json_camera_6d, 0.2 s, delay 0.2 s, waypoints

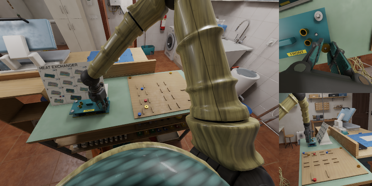R -245 85 635, 1 70 72, 94 24 -24, 23. Base. Head -19 46. Camera 596, 0 -70 -72
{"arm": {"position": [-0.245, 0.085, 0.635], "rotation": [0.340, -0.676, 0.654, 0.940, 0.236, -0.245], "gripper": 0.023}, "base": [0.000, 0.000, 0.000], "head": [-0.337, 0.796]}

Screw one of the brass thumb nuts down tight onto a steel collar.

{"arm": {"position": [-0.246, 0.087, 0.635], "rotation": [0.532, -0.609, 0.589, 0.847, 0.374, -0.378], "gripper": 0.019}, "base": [0.000, 0.000, 0.000], "head": [-0.325, 0.790]}
